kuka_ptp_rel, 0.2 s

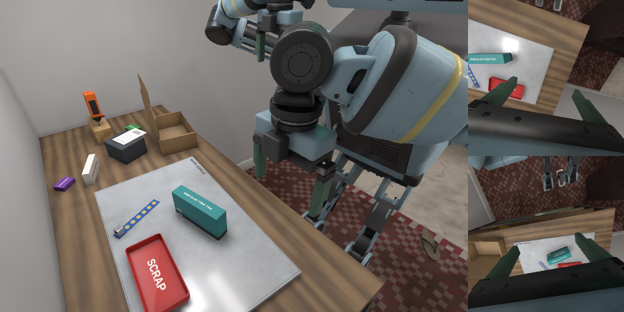R joints 138 44 -63 121 -50 115 -89, 310 -193 410, 0 0 -100, 0 100 0, 110. L joints 126 16 -80 68 -84 106 -126, 577 95 307, 0 0 -100, 0 100 0, 110. Torso joints 424. Base. Camera 833 292 591, -50 -65 -57, -78 62 -3

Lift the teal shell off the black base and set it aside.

R: PTP_REL {A1 0.10, A2 -0.08, A3 0.01, A4 0.06, A5 0.10, A6 -0.04, A7 0.16}
L: PTP_REL {A1 0.01, A2 0.16, A3 0.04, A4 0.28, A5 0.04, A6 0.01, A7 0.13}
SET_base({forward 7.1, left 2.7, turn_left -0.27})
